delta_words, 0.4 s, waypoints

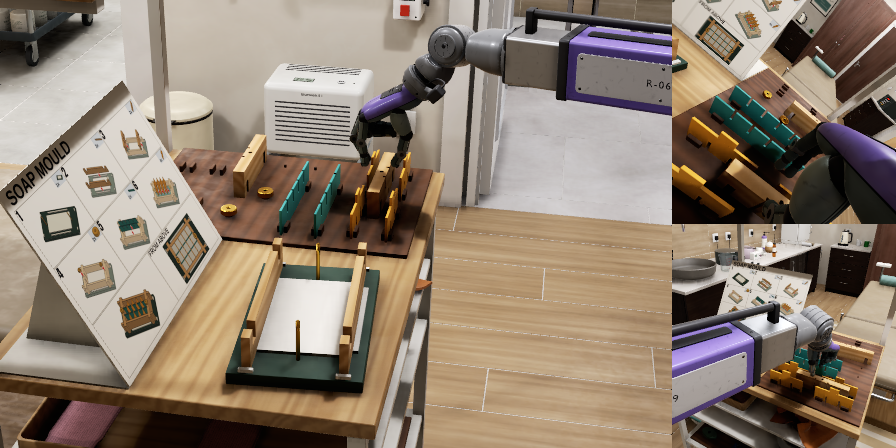R 81 757 1739, 0 100 0, -98 0 20, 35, tips 15 22 122, 23 72 123, 6 72 123, -9 31 78, -18 32 70. Base. Camera 851, 0 45 89, 100 -1 0

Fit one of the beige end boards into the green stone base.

R left 1 down 44 near 1 close 1t500500500i500500500m500501500r500500500l500500501 B500500500
